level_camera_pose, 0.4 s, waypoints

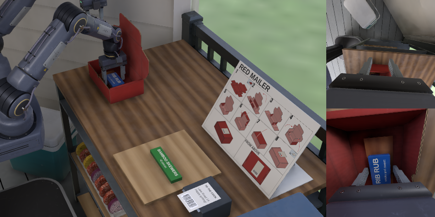R -207 1150 1654, 0 100 0, -87 0 -49, 72. L -302 989 1880, 0 100 0, 88 0 47, 48. Base. Camera 2043, 0 62 78, 100 -1 0
R448787664500600500413500451072 L424747720500600500588500547048 B500500500

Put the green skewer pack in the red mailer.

R448772664
